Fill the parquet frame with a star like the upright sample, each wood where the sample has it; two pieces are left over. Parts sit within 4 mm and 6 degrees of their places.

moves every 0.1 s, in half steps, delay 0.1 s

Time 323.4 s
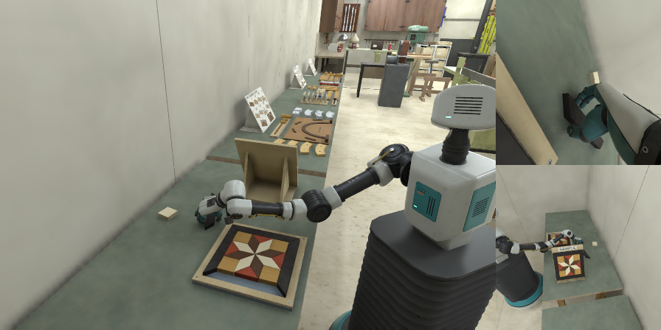C526 R466686496500589546400500500046t515517625i524578626m506577626r490542559l478540554e568657480

Rr500501503l500500503
R503490499r500500502
R503478499i500500499r500500502
R502460501499500502500i500497500l501500501
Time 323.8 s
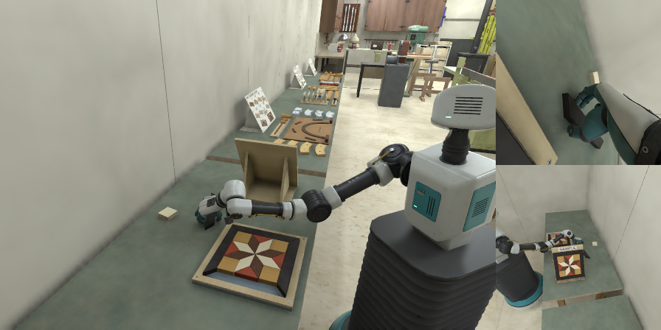C526 R466685496500589546400500500046t515517625i524580626m506577626r490541564l478540558e568657480

R502442504497500501500i500496500
R503434518488500500500
R504432537477500500500l500499501
R504448556467500501500
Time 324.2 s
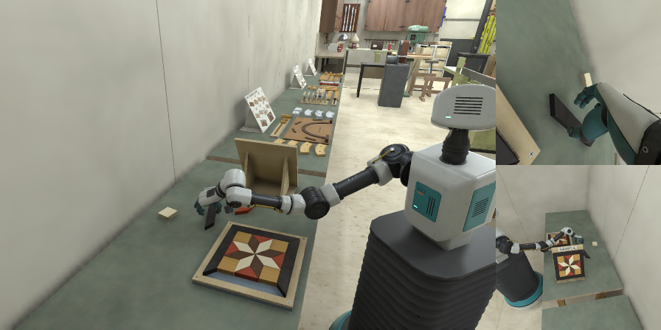C526 R465675498500591542400500499044t515517625i524576625m506577626r490541566l479540559e566654481

R503468562462500501500
R503486562461500500500
R502494559462500498500
R503498553465500500500
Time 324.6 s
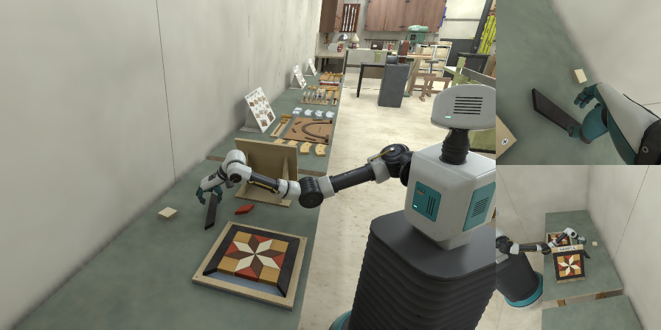C526 R465670509500598518400500499044t515517625i524576625m506577626r490541566l478539560e564651495

R504500544472500500500
R504500528481500500500
R504496514490500501500
R503496502
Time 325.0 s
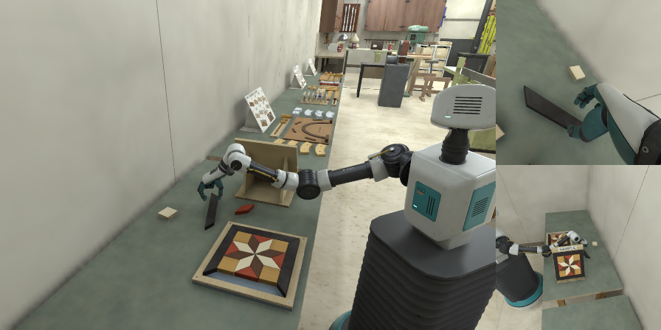C526 R465671517500600501400500499044t515517625i524576625m506577626r490541566l478539560e564648506

hold
hold
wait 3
R503526499
R502556501
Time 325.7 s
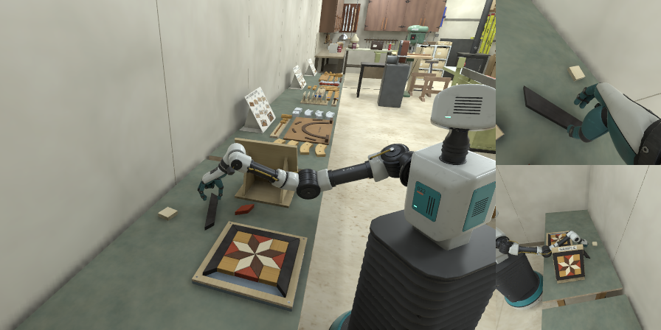C526 R465671517500600500400500499044t515517625i524576625m506577626r490541566l478539560e565648507

R502568501
R503552499
R504532498
R504514498
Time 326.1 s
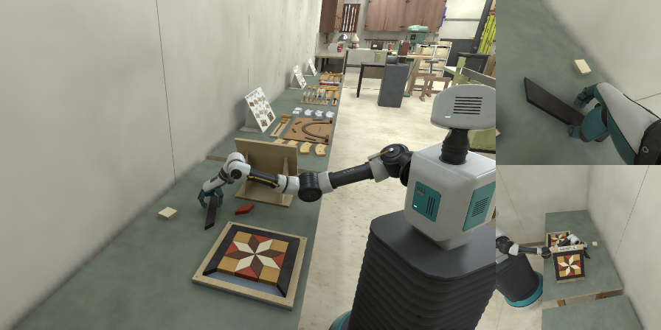C526 R465683517500600500400500499044t515517625i524576625m506577626r490541566l478539560e567652507

hold
hold
hold
Rt500506500i500490500m501494500
hold
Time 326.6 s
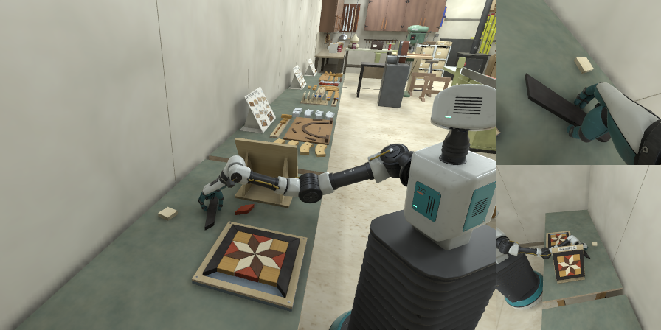C526 R465685517500600500400500499044t515517625i524576625m506577626r490541566l478539560e567653507

Ri500495500m500494500
Ri500501500m500494500
Rt501506499i500497499m500498499
Rt501511497i499494498m500497498r500500498l501500498
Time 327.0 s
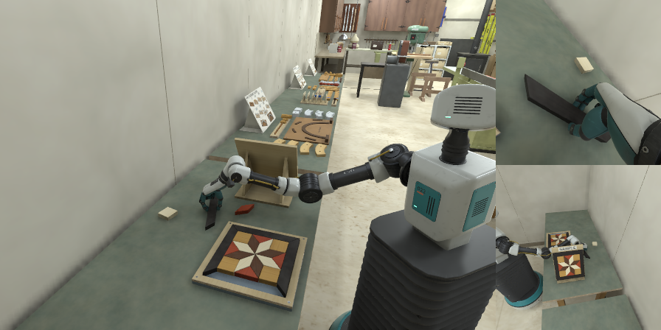C526 R465685517500600500400500499033t515521625i524569626m506570626r490541566l478539560e567653507

Rt501516496i499492498m500495497r500500497
Rt501514497l501501497
Ri499492499m499494498r500500497
Rr500500497l501500498
Rl500500498
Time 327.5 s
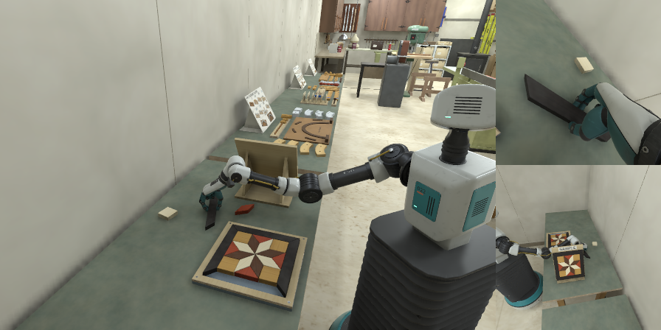C526 R465685517500600500400500499030t515524624i524568625m507569625r490541562l479540556e567653507

Rr500500497l500500498
R504490500
R504478500r500501497l500501498
R505458496
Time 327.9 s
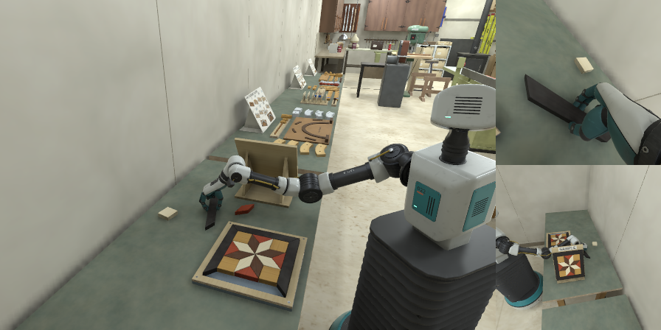C526 R465685517500600500400500499030t514524624i523568626m506569625r490541559l479540554e567653507

R507440488500498500500
R513434466500490500500r499501498l500501498
R524438435499478497500
R532450407499468497500
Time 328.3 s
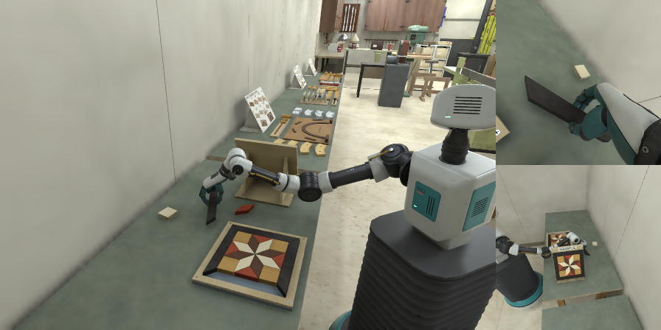C526 R467674513500600500400500495030t514524624i523568626m506569625r490542556l478541552e566651507

R537466394500464496500
R537482390502462497500
R537492390502462497500
R537496390500462496500
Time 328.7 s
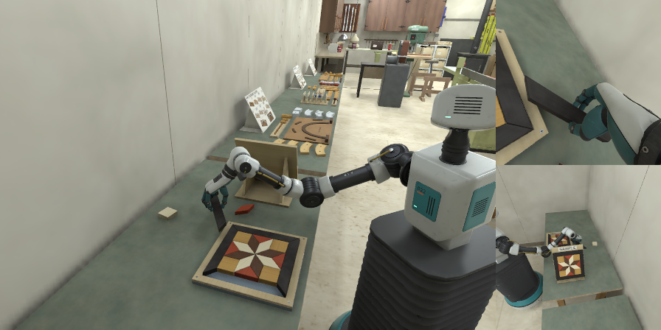C526 R473669496502600501403502474030t514524624i523568626m506569625r490542556l478542551e567654501

R538498388500462496500
R537498390500462496500
R539498391501462498500
R539498391501462498500
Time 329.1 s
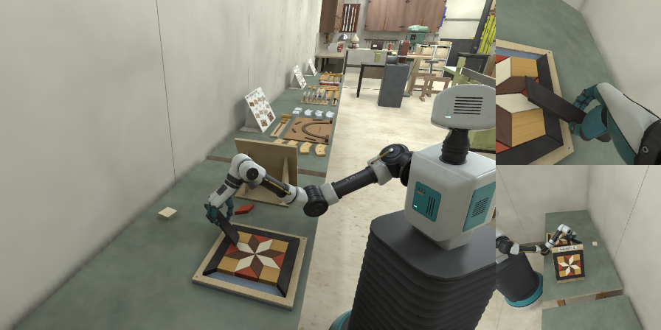C526 R480670474504600503413505450030t514524624i523568626m506569625r490542556l478542551e568657490

R539500391502462497500
R537500390502462497500
R538502388502462497500
R537504390502462497500
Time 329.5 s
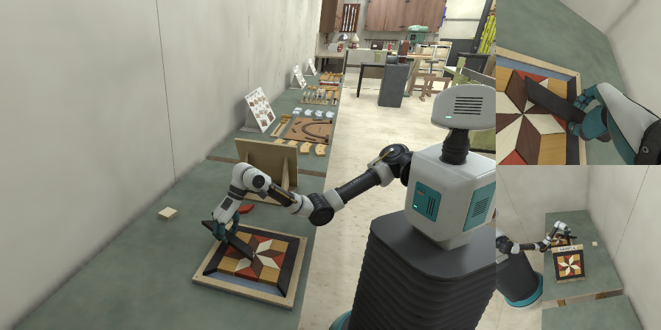C526 R487670452505600505429507430030t514524624i523568626m506569625r490542556l478542551e569658477

R537504390501462498500
R537506390501462498500
R540508389501464498500
R535506402503466499500
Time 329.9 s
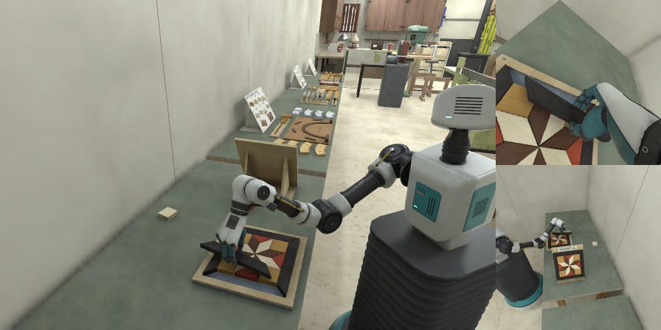C526 R495672428505600508453509412030t514524624i523568626m506569625r490542556l478542551e572656463

R531506421503472499500i499491498m500495499r500501500
R520502447501482498500
R512500472500492500500
hold
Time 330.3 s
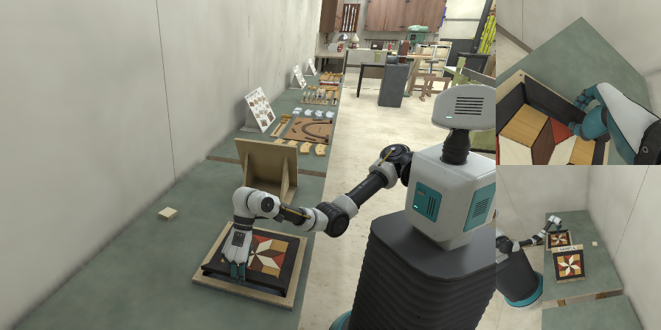C526 R500674415504599510468511406030t514524624i523568626m506569625r490543556l478542551e574652453

hold
R503496499500500500500
hold
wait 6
R503504499
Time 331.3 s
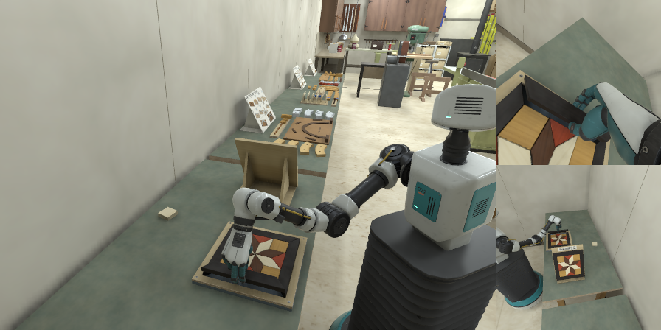C526 R500674414504599510469511406030t514524624i523568626m506569625r490543556l478542551e574651452

R503514499499502497500
R503520499
R503518499
R505512503
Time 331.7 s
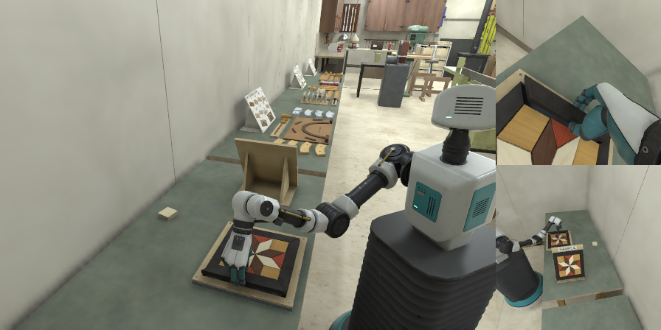C526 R500677414505599510468511406030t514524624i523568626m506569625r490543556l478542551e574652453

R507504509
R506502506507500500500
R503502499514500496500
R501502494516500496500
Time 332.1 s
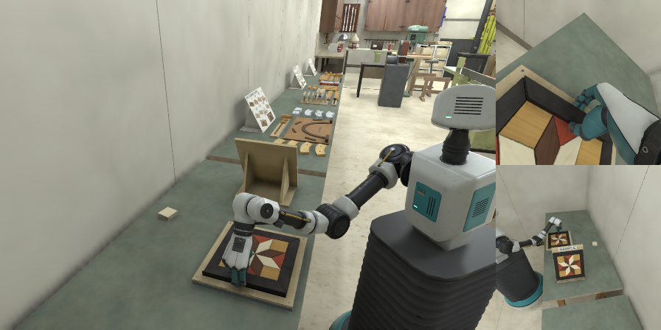C526 R501679415505599511468512406030t514524624i523568626m506569625r490543556l478542551e575654453

R502500497514500496500
R504498498508500498500
R503496499
hold
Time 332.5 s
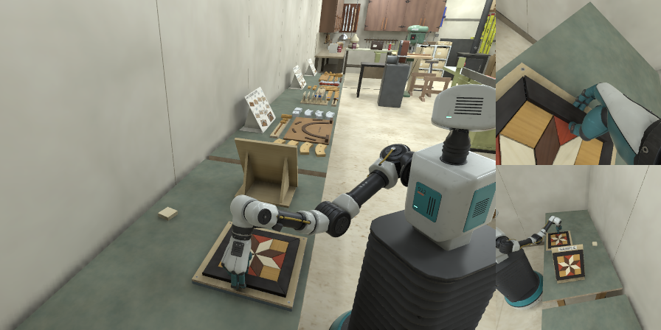C526 R501680415508598520468522408030t514524624i523568626m506569625r490543556l478542551e574649451

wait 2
R503496499t500507499i500495499m500498500
Rt499500500i500499500m500499500
Rt500498500i500502500m500502500
Rt500496500i500504500m500504500
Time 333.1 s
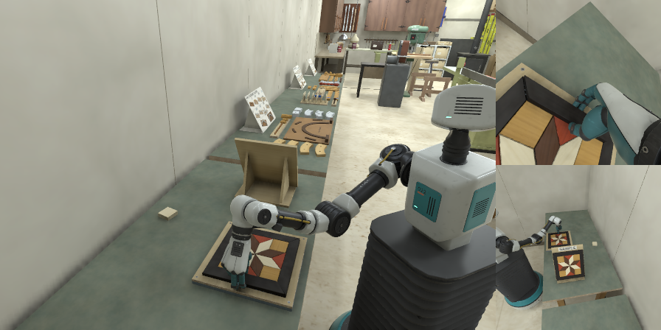C526 R500680415508598520468522408031t514523625i524568626m506569626r490543556l478542551e574649450

Rt501490500i500512500m500511500r500499502l500499501
Rt501480500i500522500m500521500r500497503l501497503
Rt501474500i500530499m500526501r500498506l501498505
Rt501478499i500529497m500525499r500499504
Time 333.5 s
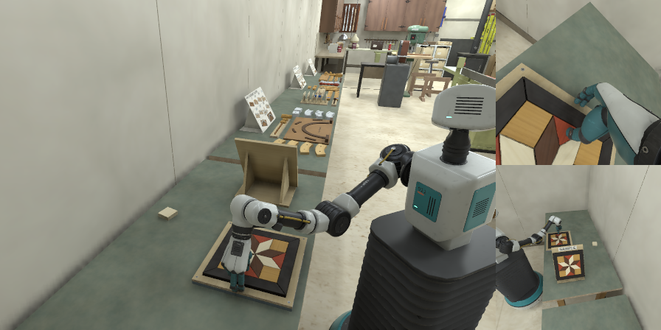C526 R500679415508598520468521408062t515507625i523583626m506586626r490541558l478539553e574649450

Rt500485498l500500502
Ri500505498m500507499r500500502l500500502
Ri500500501r500500502
Rr500500502
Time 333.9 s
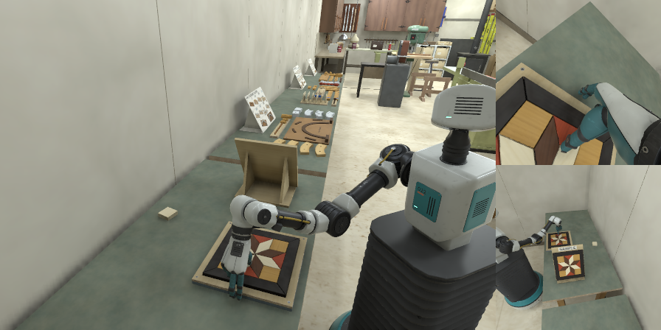C526 R500680415508598520468522408096t515488623i524607623m506606625r490540562l478539556e574649450

Ri500499501r500500502l501500502
Rr500500502
Rr500500502
Rl500500501
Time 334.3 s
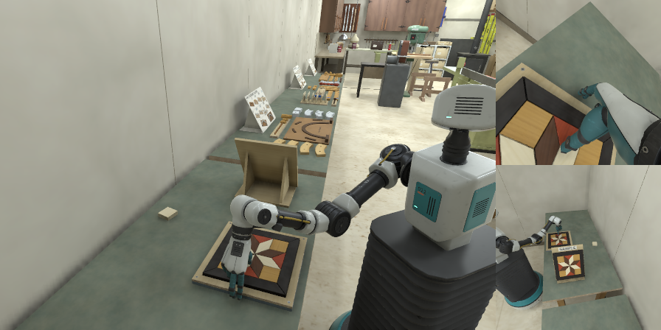C526 R500680415508598520468522408096t515488623i524606624m506606625r490540565l479539559e574649450

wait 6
R503490499
R503476499
R502456501
R502438501
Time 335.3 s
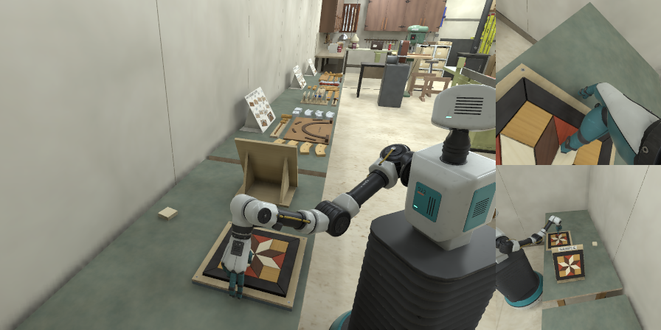C526 R500679415508598520468522408096t515488623i523606624m506606625r490540566l479539560e574649450

R497420512498504499500
R490402529497508501500
R480400553495512504500
R473408573492516505500
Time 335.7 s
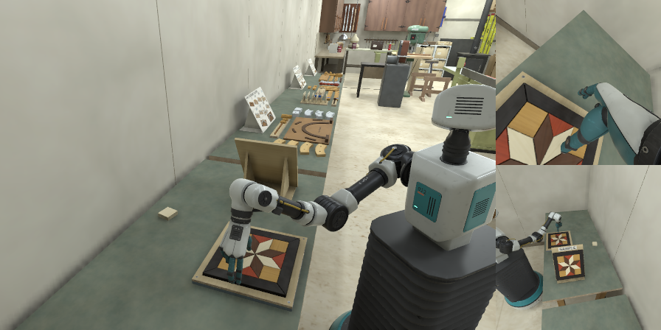C526 R500667416509598519467521408096t515488623i524606624m506606625r490540566l479539560e570643451

R469430588491518504500
R463448599490522506500
R460470604490524506500
R458488610489524507500
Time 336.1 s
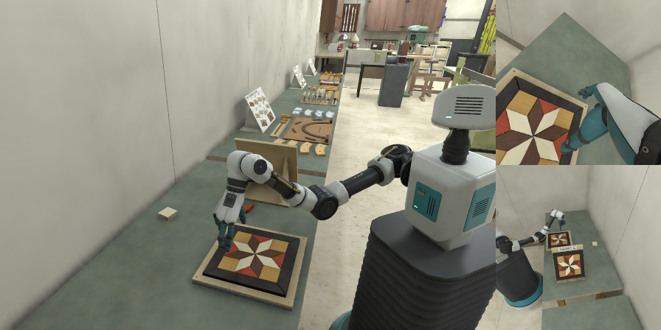C526 R494651431507599513457515411096t515488623i524606624m506606625r490540566l479539560e564639461

R460504611490524508500
R460510611490524508500
R463510599492522509500
R469508579493518508500
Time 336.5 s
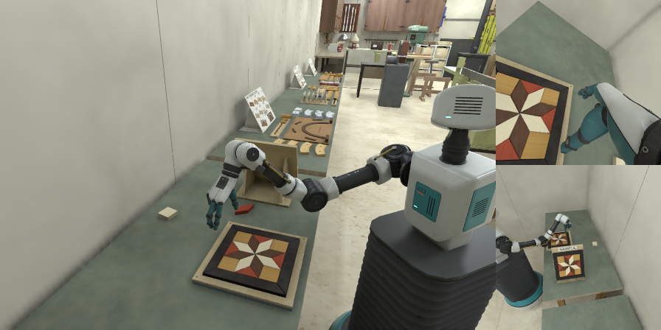C526 R485650452504600505442507419096t515488623i524606624m506606625r490540566l479539560e561642478

R482506550494512506500
R492502525498506503500
hold
hold
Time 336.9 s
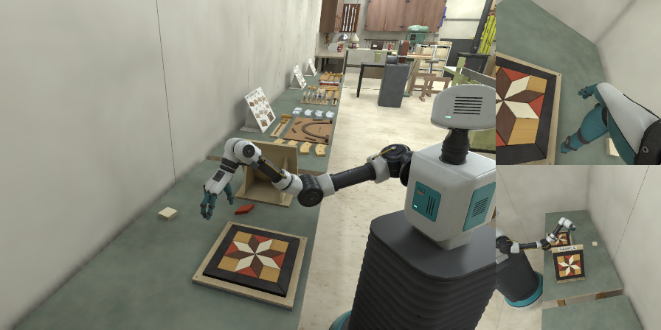C526 R478652466500600500433500426096t515488623i524606624m506606625r490540566l479539560e561644487

hold
hold
hold
hold
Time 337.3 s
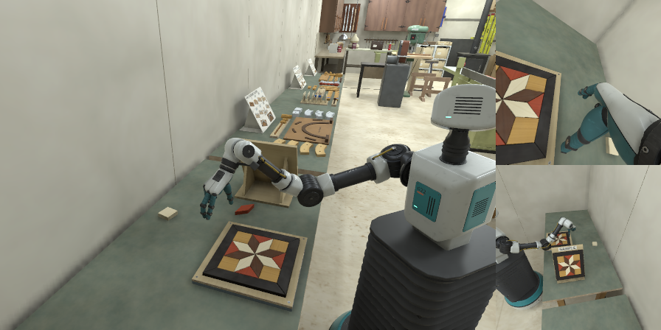C526 R478652467500600501433500426096t515488623i524606624m506606625r490540566l479539560e561644487

hold
hold
hold
hold
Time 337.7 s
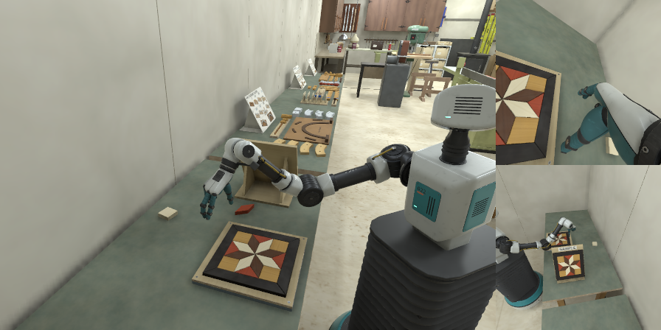C526 R478652467500600501433500426096t515488623i524606624m506606625r490540566l479539560e561644487

done
